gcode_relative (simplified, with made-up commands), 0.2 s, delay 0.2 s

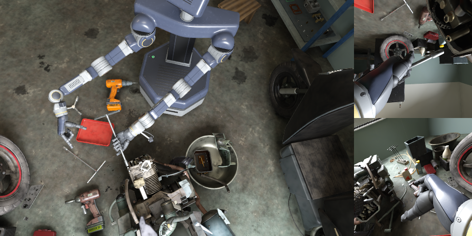R 644 -444 422, 24 78 -58, 95 -32 -3, 71, tips 15 -12 123, 15 104 124, 6 43 75, -10 40 67, -21 39 60. L 697 -233 461, 88 -31 36, -9 64 76, 0, tips 54 -100 78, 23 -47 56, 5 -45 53, -12 -42 47, -29 -42 44. Base. Camera 930 -4 1641, -38 4 -92, -16 98 11

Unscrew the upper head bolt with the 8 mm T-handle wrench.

T2 G91 G1 X0.0 Y1.6 Z0.9 A-1.5 B-0.8 C0.4 S0.0
